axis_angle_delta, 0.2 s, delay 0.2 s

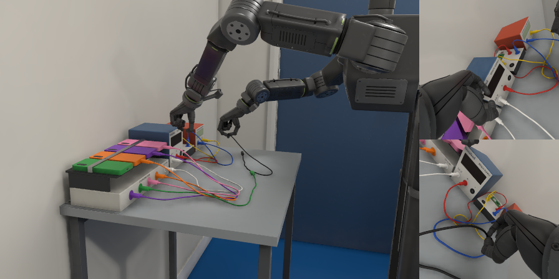R 519 -256 904, 5 -2 -100, 99 13 5, 0, tips 14 31 90, 16 46 92, 6 37 56, -8 35 50, -18 34 45. L 611 -35 960, 0 0 -100, -86 51 0, 7, tips 15 -26 90, 15 -53 92, 5 -37 62, -8 -34 55, -18 -33 50. Base. Camera 178 1184 1255, 27 -93 -24, -96 -28 1

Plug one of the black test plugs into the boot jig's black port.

right position: 5.6 3.2 0.6; rotation: 0.71 -0.07 -0.70 30.8; thumb: 0.1 0.4 -0.1; index: 0.1 -0.4 -0.2; middle: 0.0 0.0 0.0; ring: 0.0 0.0 0.1; little: 0.1 -0.1 0.1
left position: 0.0 0.0 0.0; gripper: 0.6; thumb: 0.0 0.0 0.0; index: 0.0 0.0 0.0; middle: 0.0 0.0 0.0; ring: 0.0 0.0 0.0; little: 0.0 0.0 0.0
base: 0.0 0.0 0.0
